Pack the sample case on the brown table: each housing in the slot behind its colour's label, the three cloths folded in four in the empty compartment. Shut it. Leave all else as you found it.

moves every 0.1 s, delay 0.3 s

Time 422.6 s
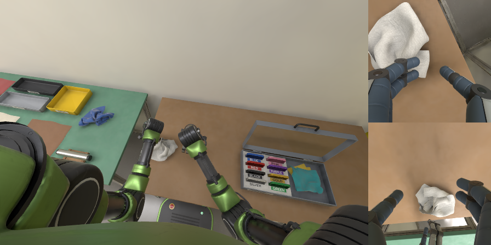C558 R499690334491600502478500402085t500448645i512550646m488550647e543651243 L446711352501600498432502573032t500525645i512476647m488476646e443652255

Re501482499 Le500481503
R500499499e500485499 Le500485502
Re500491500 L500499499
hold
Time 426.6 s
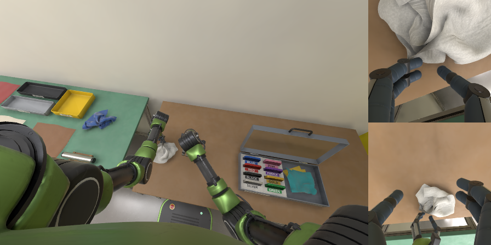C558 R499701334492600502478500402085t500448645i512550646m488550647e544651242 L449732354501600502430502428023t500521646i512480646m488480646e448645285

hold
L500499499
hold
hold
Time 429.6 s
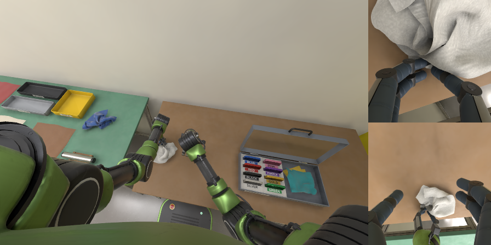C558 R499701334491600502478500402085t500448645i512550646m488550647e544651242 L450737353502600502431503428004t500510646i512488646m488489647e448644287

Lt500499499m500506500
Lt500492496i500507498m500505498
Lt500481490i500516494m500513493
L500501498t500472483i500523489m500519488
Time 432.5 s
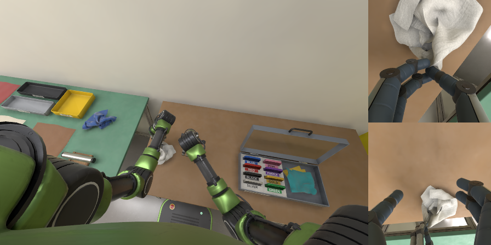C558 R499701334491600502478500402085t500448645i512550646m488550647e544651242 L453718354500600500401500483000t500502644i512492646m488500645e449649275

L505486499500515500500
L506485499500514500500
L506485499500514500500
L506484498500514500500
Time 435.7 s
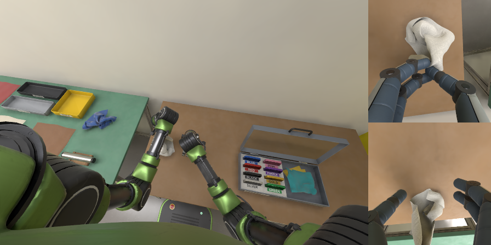C558 R499703334490599502478500402075t500454645i512546646m488546647e544651241 L460695354500600500412500548000t500502644i512492646m488500645e447651265

R500504498500501502500t500501500i500499500m500500499 L504483499500511500500
R500504498t500504500i500497500m500497500 L504483499500511500500
R500504498t500501500i500499500m500498500 L504483498500511500500
R500504498501500501500t500500501 L504483498500511500500
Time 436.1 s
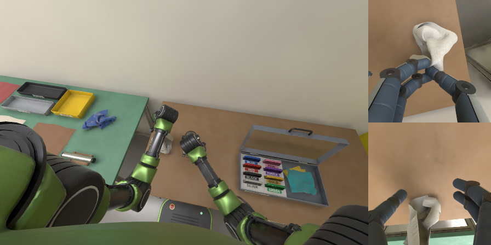C558 R499705334489599502478500403072t500456645i512544646m488545647e545651241 L461689354500600500421500561000t500502644i512492646m488500645e447651264

R500504498t500500501 L504482498500511500500
R500504498t500500499m500499500 L504483498500511500500
R500504498500500501500t500500499 L504483497500511500500
R500504498t500503499i500497500m500497500 L504483497500511500500
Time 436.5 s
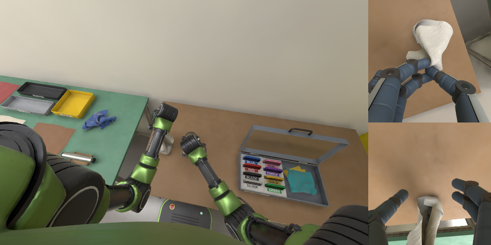C558 R499707333488599503477500403070t500456646i512543646m488543647e545651240 L463683354500600500430500571000t500502644i512492646m488500645e447651264

R501504498500500501500t500501500i500498500m500498500 L504483497500511500500
R501504498501500501500t500504500i500497500m500497500 L505483497500511500500
R501504498t500501500i500499500m500499500 L505483497500511500500
R500504498501500501500m500499500 L505483497500511500500
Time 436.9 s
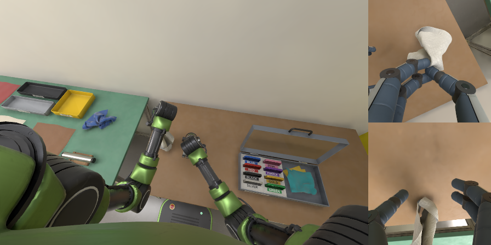C558 R498708333487599503477500403067t500458645i512542646m488542647e546651239 L464678354500600500439500579000t500501644i512492646m488500645e447651263

R500504498500500501500t500501500 L505483497500511500500
R500504497500500502500t500500501i500499500m500499500 L505483496500511500500
R500504497 L505483496500510500500
R500504498t500504500i500497500m500497500 L505484496500510500500
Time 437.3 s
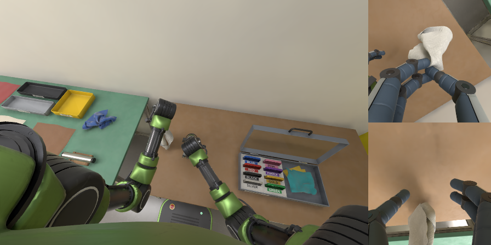C558 R498710333485599504477500403064t500459645i512540646m488541647e546651239 L466671353500600500452500588000t500501644i512492646m488500645e447651264

R500503498t500501500i500498500m500498500 L505486496500509500500
R500502499t500504499i500497500m500497500 L504489497500507500500
R500502499t500499500i500499500m500499500 L503491497500505500500
R500501499500500501500t500499500
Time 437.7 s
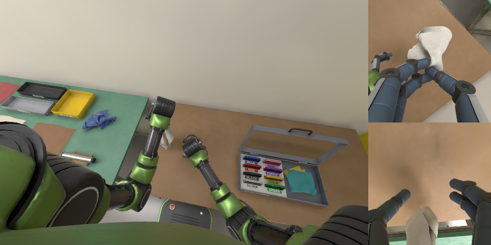C558 R498711332484599504477500403061t500461646i512539646m488539647e546651238 L467666352500600500462500592000t500501644i512492646m488500645e447651264

hold
L501499499500501500500
hold
L500499499
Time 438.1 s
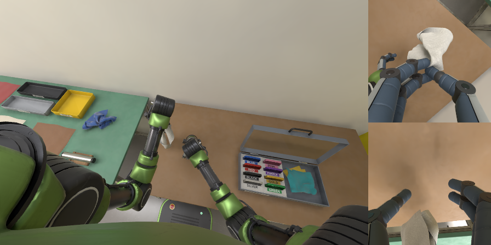C558 R498712332483599504477500403059t500461645i512538647m488538647e547651238 L468663352500600500467500594000t500501644i512492646m488500645e448651265

hold
hold
hold
hold
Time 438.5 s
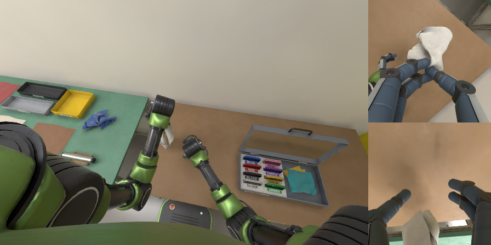C558 R498712332483599504477500403060t500461646i512538647m488538647e547651238 L468663352500600500468500595000t500501644i512492646m488500645e448651265

hold
hold
hold
hold
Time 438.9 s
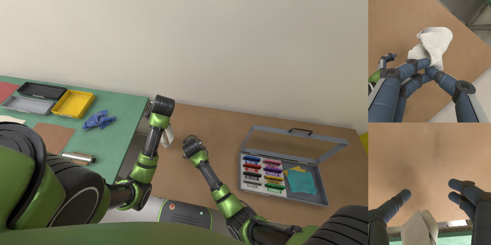C558 R498712332483599504477500403060t500461646i512538647m488538647e547651238 L468663352500600500468500595000t500501644i512492646m488500645e448651265

hold
hold
hold
hold
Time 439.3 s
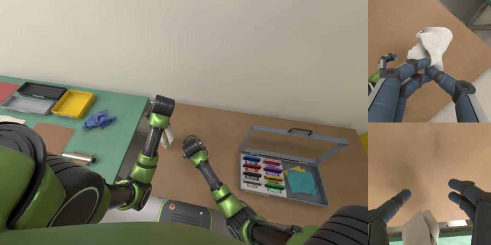C558 R498712332483599504477500403060t500461646i512538647m488538647e547651238 L468663352500600500468500595000t500501644i512492646m488500645e448651265

R500499499502501502500t500502500i500498500m500498500 L501499499
R500499500504503505500t500504500i500497500m500497500 L502498499500499500500
R499499501506506508500t500503500 L504496500
R498499501507508511500t500505499i500496499m500496499 L506495500500498500500
R498500501508509512500t500501500i500499500m500499500 L506495500500498500500
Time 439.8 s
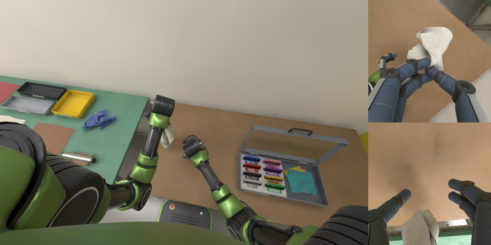C558 R498712332482598505476500403058t500462646i512537647m488537647e547651238 L468663352500600500468500595000t500501644i512492646m488500645e448651265

R498500502509510513500t500505500i500497500m500496500 L506495500500498500500
R498500502509510513500t500500501i500500501m500500501 L506495500501498500500
R497499502509510513500t500503500i500497500m500497500 L506494500501498500500
R497500501509509513500t500499500i500499500m500499500 L506494500500498500500
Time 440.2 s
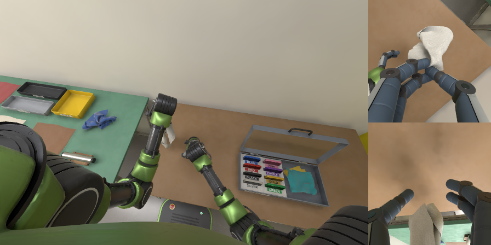C558 R497712333470594515467505406051t500466645i512534646m488534646e549652233 L470662352500600500466500594000t500501644i512492646m488500645e448650267

R497499501509509513500t500501500 L505494500500498500500
R497500501509509513500i500499500m500499500 L505495500500497500500
R497500502509510513500i500499500 L505495500
R497501502509510513500t500504499i500497499m500497499 L506495501500498500500
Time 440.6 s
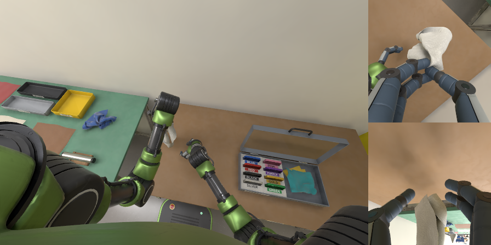C558 R496712335459586529455509411048t500467646i512532647m488532647e552652228 L472660353500600500463500593000t500501644i512492646m488500645e450650268

R497500502509510513500t500502500i500497500m500497500 L506495501500498500500
R496500502509510513500t500505499i500497500m500496500 L506495500500498500500
R496500502509509513500t500501500m500498500 L506495500500498500500
R496500502509509514500t500504500i500498500m500497500 L505495500500498500500
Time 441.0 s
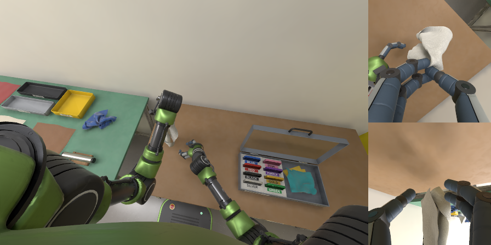C558 R495712336449573546441510419043t500470645i512530646m488530646e555651224 L474658353500600500460500592000t500501644i512492646m488500645e451649271

R497500502508509514500t500500501m500499500 L505494500500498500500
R496500502508510514500t500503500i500498500m500497500 L505494500500498500500
R496500502509510513500t500500501i500501500m500500501 L506495500500498500500
R496499502509509512500t500500499i500499500m500499500 L505495500500498500500
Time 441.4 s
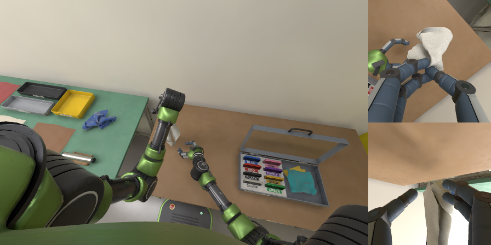C558 R493712337445561557433508427038t500473645i512528646m488527646e555651223 L476657354500600500458500591000t500501644i512492646m488500645e452649272

R496499501508508511500t500501500i500498500m500499500 L505495500500498500500
R497499501506506509500t500501500 L504496500
R498499501504505507500 L503497500500499499500
R499499500503503504500
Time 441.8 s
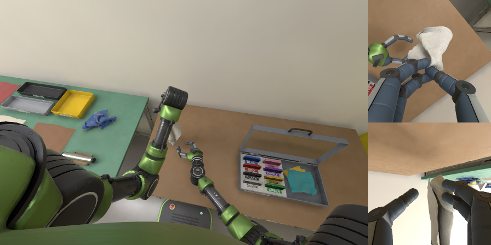C558 R492712339444546569424504435036t500473645i512527646m488526647e555651224 L478655354500600500456500590000t500501644i512492646m488500645e454648274

hold
hold
hold
hold
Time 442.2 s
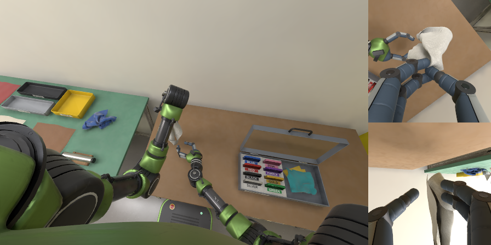C558 R491711339445538574420501440034t500474646i512525646m488526647e555652225 L479655354500600500455500589000t500501644i512492646m488500645e454648275

hold
hold
hold
L499500498
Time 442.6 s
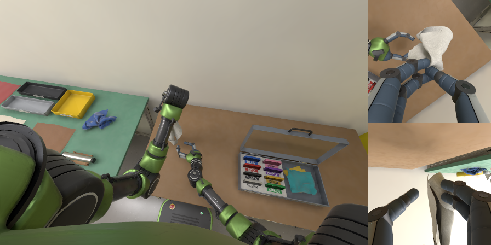C558 R491711339445538574420501440034t500474646i512525646m488526647e555652226 L479655355501600500455500589000t500501644i512492646m488500645e454648275

hold
hold
hold
hold
hold
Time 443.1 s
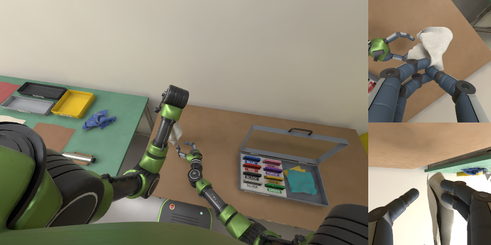C558 R491711339445538574420501440034t500474646i512525646m488526647e555652226 L479655354501600500455500589000t500501644i512492646m488500645e454648275

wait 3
R498500501t500501500
R497501503t500506498i500496499m500495499
R495503506t500503500i500498501m500496500
R494504508t500506499i500496500m500495499
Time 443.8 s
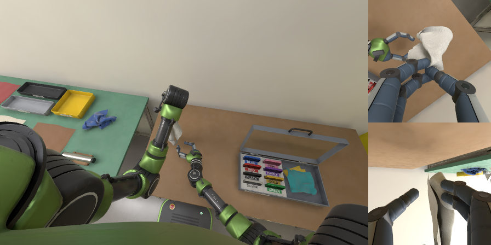C558 R491711339445538574420501440034t500474646i512525646m488526647e555652226 L479655354501600500455500589000t500501644i512492646m488500645e454648275

R492504509t500512496i500491498m500491497
R492503509t500498500i500499500m500501500
R492504509m500503501
R492504509 L500499499
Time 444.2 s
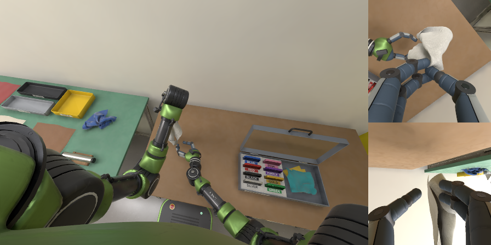C558 R489713342445537574420501440021t500482644i512521646m488519645e552652229 L479655354501600500455500589000t500501644i512492646m488500645e454648275

R492504509m500502501
R492504509t500499501
R492503509
R493503509
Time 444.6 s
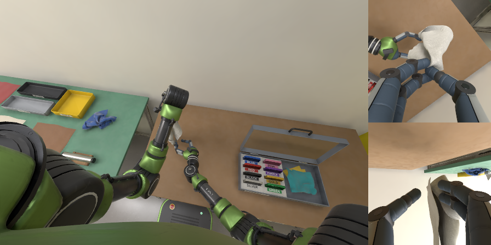C558 R487714345445537574420501440027t500477645i512521646m488522646e550652232 L479655354501600500455500589000t500501644i512492646m488500645e454648275

R493503509
R493504509
R493503509
R494504507
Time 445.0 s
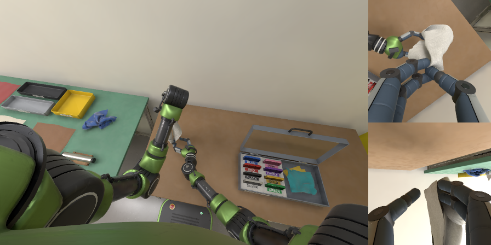C558 R484716349445537574420501440028t500477646i512522646m488522647e546652237 L479655354501600500455500589000t500501644i512492646m488500645e454648275

R495502506
R496502504
hold
hold
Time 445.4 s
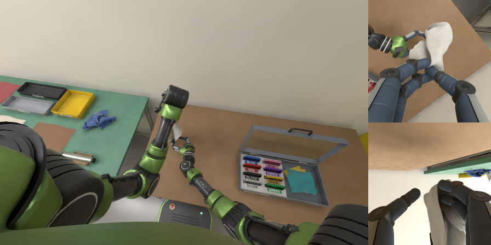C558 R481717352445537574420501440028t500477646i512522646m488522647e542651242 L479655354501600500455500589000t500501644i512492646m488500645e454648275

hold
hold
hold
hold
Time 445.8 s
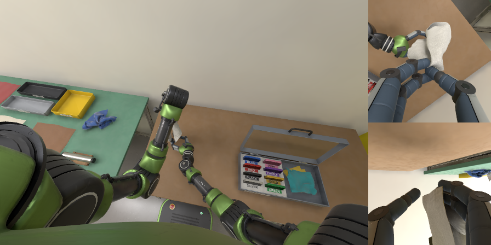C558 R481717353445538574420501440028t500477646i512522646m488522647e542651243 L479655354501600500455500589000t500501644i512492646m488500645e454648275

hold
hold
R500499499
hold
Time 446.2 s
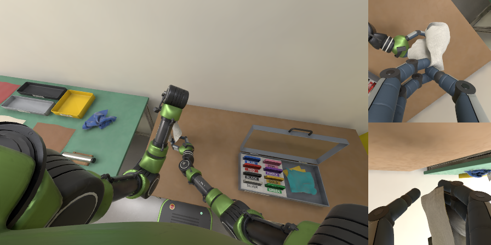C558 R481717353445538574420501440028t500477646i512522646m488522647e542651243 L479655354501600500455500589000t500501644i512492646m488500645e454648275

hold
R500499497t500505500i500495500m500495500
R500498496
R500498494t500505500m500495500
R500497495t500505500i500495500m500495500
R500498496t500505500i500495500m500495500
Rt500505500m500495500
Rt500505500i500495500m500495500
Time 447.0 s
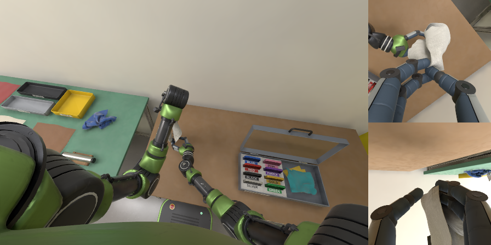C558 R481717352445538574420501440017t500482646i512517646m488517647e542651241 L479655354501600500455500589000t500501644i512492646m488500645e454648275

Rt500505500i500495500m500495500
Rt500505500i500495500m500495500
Rt500506500i500495500m500494500
Rt500506500i500495500m500494500
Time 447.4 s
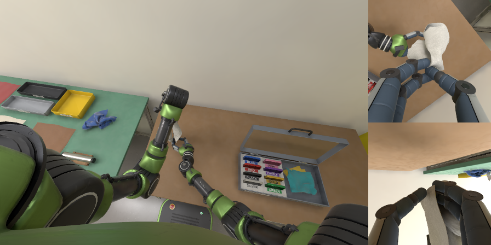C558 R481717351445538574420501440007t500488646i512512647m488512647e543651241 L479655354501600500455500589000t500501644i512492646m488500645e454648275

Rt500506500i500495500m500494500
Rt500506500i500495500m500494500
Rt500503499i500494500m500493499
Rt500514493i500490495m500488494
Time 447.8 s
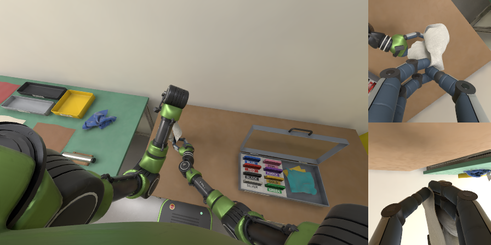C558 R481717351445538574420501440000t500493647i512506647m488507648e543651241 L479655354501600500455500589000t500501644i512492646m488500645e454648275

Rt500526485i500481490m500479489
Rt500534478i500475485m500473484
Ri500476486
hold
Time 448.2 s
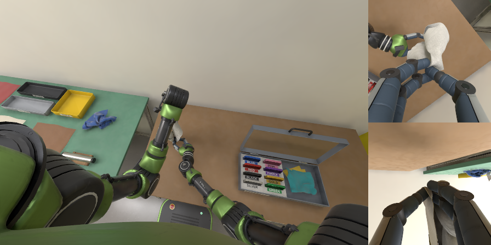C558 R481717351445538574420501440000t500493647i512504648m488506648e543651241 L479655354501600500455500589000t500501644i512492646m488500645e454648275

R500499498
R501498495499499499500 L502500499
R502497491498498498500 L504500499500502501500
R503495486498497497500 L506500499500503501500
R504494483497496496500 L508500500500504500500
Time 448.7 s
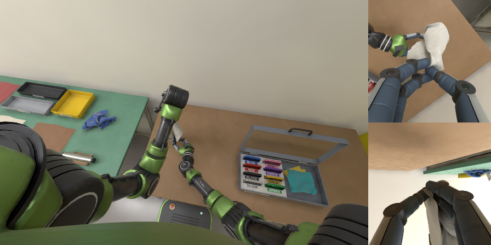C558 R481717351445538574420501440000t500495647i512503647m488506648e543651241 L479655354501600500455500589000t500501644i512492646m488500645e454648275

R505492480497495495500 L509501500501504500500
R506491478497495494500 L510501500501505500500
R506490477496495494500 L510501500500505500500
R506489478496495494500 L511501500500505500500
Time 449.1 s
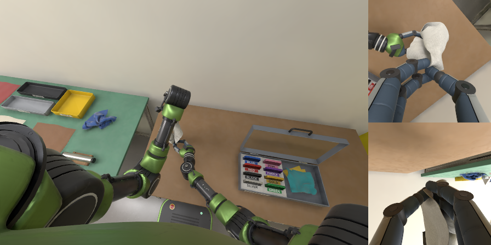C558 R482716347443542571422502437000t500495647i512502647m488506648e546652237 L481655355500600500458500591000t500501644i512492646m488500645e455648275

R505488479496494494500 L511501500500505500500
R505488480496494494500 L511501500500505500500
R505488481496494494500 L510501500500505500500
R506488481496495494500 L510501500500505500500
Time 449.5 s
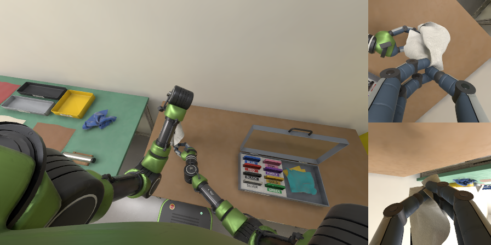C558 R484712339443550565427505432000t500495647i512502646m488506648e552652229 L485656355500600500463500593000t500501644i512492646m488500645e456648276

R506487481497495494500 L510501501500505500500
R506488481497495494500 L510500501501505499500
R506488481496494493500 L510500501501505499500
R505487482496494493500 L510501500500505500500
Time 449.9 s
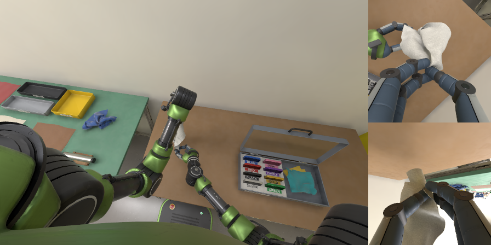C558 R486708332443558558432506427000t500495647i512502646m488506648e557651223 L488656356500600500469500595000t500501644i512492646m488500645e457647276

R505487482496494494500 L510501500500505500500
R506486482496494494500 L510501500500505500500
R506486483496495494500 L510501500500505500500
R506485484496495494500 L510501500500505500500
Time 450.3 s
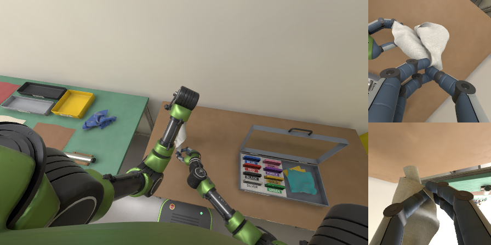C558 R488704325444566551439508421000t500495647i512502646m488506648e562650217 L492657356500600500476500597000t500501644i512492646m488500645e458647277

R506485484496495494500 L510501500500505500500
R506484484496494494500 L510501500500505500500
R506484485496494493500 L510501501500505500500
R506483485496494493500 L510501501501505500500
